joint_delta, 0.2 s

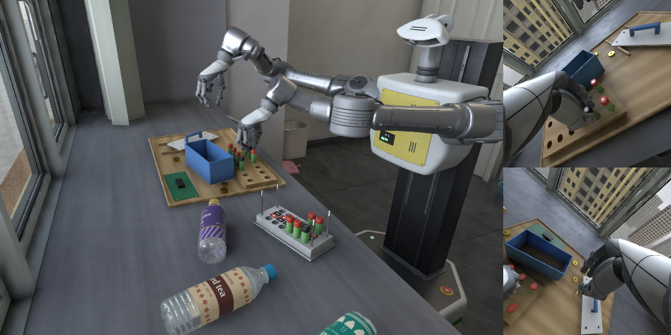R joints 58 82 -28 113 77 -86 43, 628 -417 205, 0 0 -100, 100 0 0, 22, tips 15 31 134, 26 69 135, 7 69 135, -11 43 72. L joints 101 3 -77 89 59 -89 101, 548 -285 65, 0 0 -100, -99 13 0, 10, tips 16 -37 134, 26 -62 136, 7 -65 135, -11 -43 70. Torso joints 481. Base. Camera 1076 702 521, -43 -79 -43, -88 48 0

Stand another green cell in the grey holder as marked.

R500500500500500500500501t500500500i500500500m500500500r500500500 L501500502501501498500490t500493499i499504498m500503498r500500497 B500500500
